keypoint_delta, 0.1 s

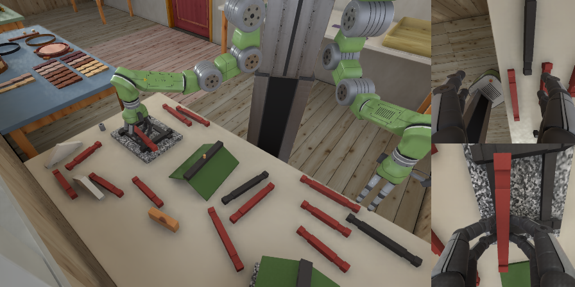R -308 676 746, 1 100 0, 73 -1 69, 16, tips 18 -16 146, 18 16 146, -18 15 147, -18 -17 146. L 518 646 448, -1 100 0, -77 0 -63, 126, tips 18 74 147, 18 -74 147, -18 -74 147, -18 74 147. Base. Camera 756, 0 70 72, 100 0 0

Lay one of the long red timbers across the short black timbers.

R465511522509500510484501492t500513495i500483493m500481492r500518492 L500500500499500500499500500 B500500500
